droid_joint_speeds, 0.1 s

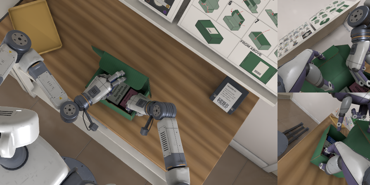R joints 49 46 -66 97 94 -60 -56, 476 -123 902, 1 5 -100, -5 100 5, 3, tips 14 34 124, 23 52 124, 7 53 124, -10 42 56, -22 41 51. L joints 62 25 -105 124 -32 -92 97, 487 -19 1028, 74 -16 -66, -64 13 -76, 87, tips 15 7 124, 23 -90 127, 6 -102 125, -10 -40 66, -21 -39 60. Torso joints 776. Base. Camera 64 -320 2385, 31 15 -94, 60 -80 7

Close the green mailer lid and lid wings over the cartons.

[0.00, 0.00, 0.00, 0.00, 0.00, 0.00, 0.00, 1.00, 0.000, 0.000, 0.000, 0.000, 0.000, 0.000, 0.000, 0.000, 0.000, 0.000, 0.000, 0.000, 0.000, 0.000, 0.000, 0.04, 0.03, 0.07, 0.09, 0.04, 0.00, -0.06, 0.10, 0.000, 0.000, 0.000, -0.003, -0.021, -0.001, 0.000, 0.000, 0.000, 0.000, 0.000, 0.000, 0.000, 0.000, 0.000, 0.000, 0.000, 0.000, 0.00]
